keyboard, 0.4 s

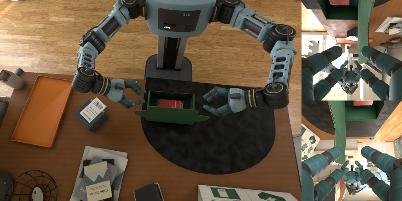R -56 698 269, 82 57 -7, 10 -2 100, 24, tips 19 -20 131, 19 20 131, -19 20 131, -19 -20 131. L 214 698 242, -81 57 9, -10 2 -100, 24, tips 19 20 131, 19 -20 131, -19 -20 131, -19 20 131. Base. Camera 980, -2 94 34, 100 2 0

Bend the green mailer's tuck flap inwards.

R> d37 f25 s22 x1 L> a33 f25 s15 x1
